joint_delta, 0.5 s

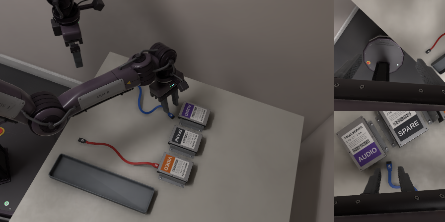R joints 35 7 -21 64 -7 -92 86, 634 -219 61, 13 -28 -95, -91 -42 0, 34. L joints 139 -7 -130 111 -32 31 -153, 373 -43 231, 0 0 -100, 0 -100 0, 110. Torso joints 767. Camera 365 -720 985, 23 45 -86, 94 -32 9

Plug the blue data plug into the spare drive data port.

R496500498501501503501500
